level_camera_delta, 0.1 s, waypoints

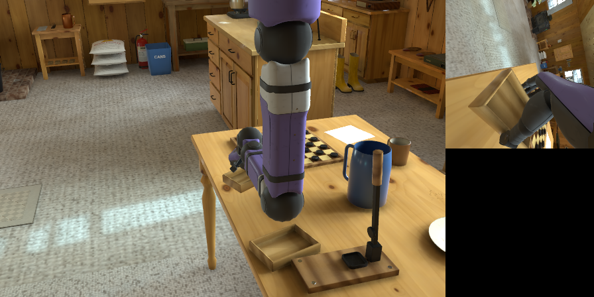R 59 738 1371, 37 88 29, -61 0 79, 93, tips 16 -11 121, 21 101 120, 4 98 123, -13 95 120, -28 94 102. Base. Camera 835, -1 43 90, 100 3 0

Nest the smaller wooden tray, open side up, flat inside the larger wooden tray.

R512498414499499500488t499524502i500482503m500489500r500500500l500500500 B500500500
